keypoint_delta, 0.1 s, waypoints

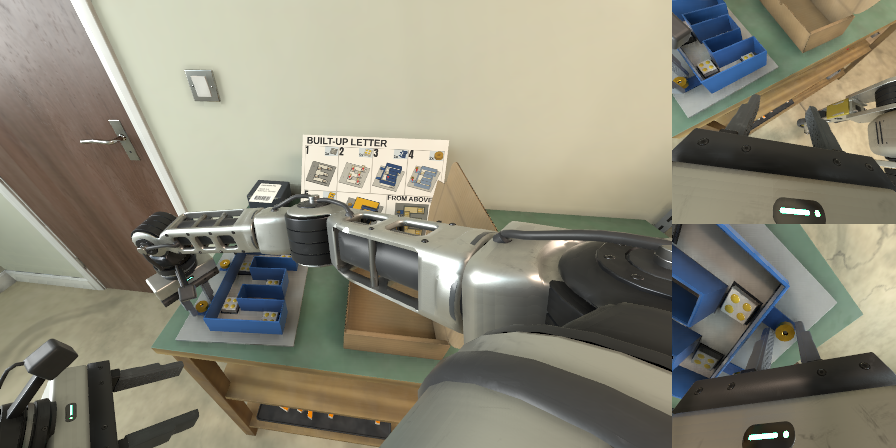R -302 493 322, 1 100 0, -64 0 -77, 31. L -210 386 115, 59 65 48, 63 0 -78, 64. Base. Head -39 39. Camera 526, 0 63 78, 100 0 0

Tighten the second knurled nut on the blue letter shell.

R499501499480500476520500524 L500501500500498501500498501 B500500500
